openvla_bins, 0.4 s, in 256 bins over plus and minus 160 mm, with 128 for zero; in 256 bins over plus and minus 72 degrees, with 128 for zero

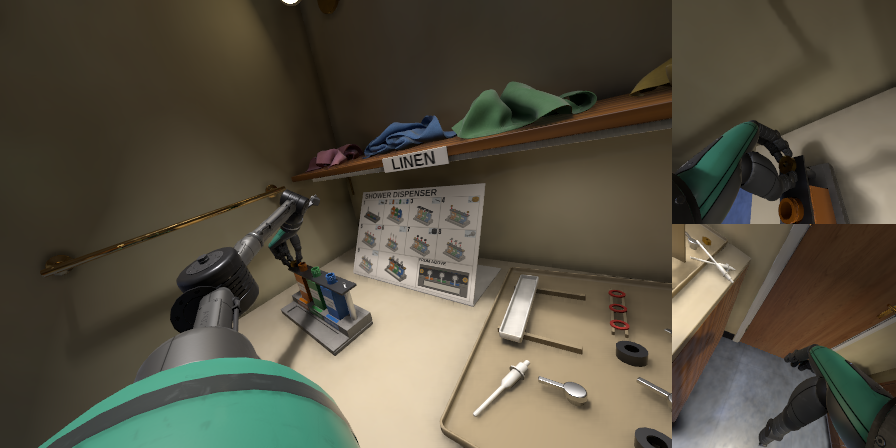R 452 272 -93, 27 92 27, 88 -35 33, 96, tips 15 -12 123, 21 106 124, 4 106 125, -13 107 122, -28 104 102. L -133 122 815, 27 92 27, 79 -6 -60, 18, tips 16 -29 124, 24 -63 125, 5 -63 124, -10 -42 57, -22 -41 51. Base. Head 67 9. Camera 441, -27 -92 -27

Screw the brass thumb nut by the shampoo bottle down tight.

128 128 128 128 128 128 255 128 128 128 128 128 128 128 128 128 128 128 128 128 128 128 129 128 127 145 183 143 10 126 127 128 128 128 128 128 128 128 128 128 128 128 127 127 128 128 128 128 128
